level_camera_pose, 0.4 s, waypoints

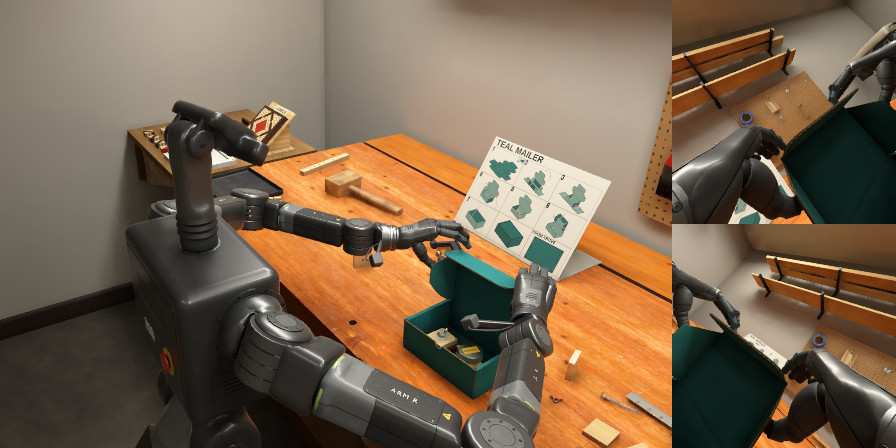R 386 730 1069, 26 64 72, 22 -77 60, 69, tips 15 6 124, 21 90 125, 4 90 126, -13 90 121, -28 91 109. L 267 731 1237, 77 64 2, -64 77 -2, 69, tips 15 -6 124, 21 -90 126, 4 -90 125, -12 -90 122, -27 -89 109. Base. Camera 934, 0 46 89, 100 0 0
R597682517526564572522423560069t500500500i500500500m500500500r500500500l500500500 L567683559577564502436577498069t500500500i500500500m500500500r500500500l500500500 B500500500

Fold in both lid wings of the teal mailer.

R594684520525564572521423561070t500499500i500499500m500499500 L569684556577564501436577498070t500501500
